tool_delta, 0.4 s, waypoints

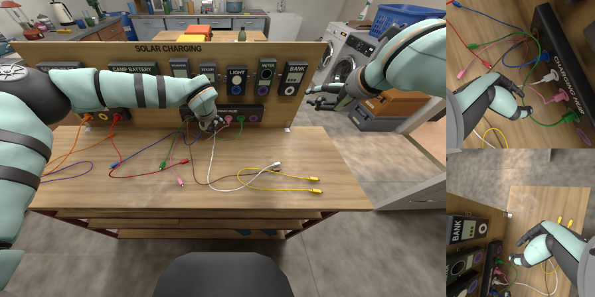R 241 224 375, -59 38 71, 54 84 0, 11, tips 13 23 104, 13 56 106, 5 36 62. L -15 372 426, 64 61 46, 66 -74 6, 13, tips 13 -21 104, 13 -57 105, 6 -36 62. Base. Head 0 42. Camera 503, 0 76 64, 100 0 0

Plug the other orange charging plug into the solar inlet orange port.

R527474448489500489501t500500500i500500500m500500500 L499491487527503541500t499499500i500500500m499500501 B500500500
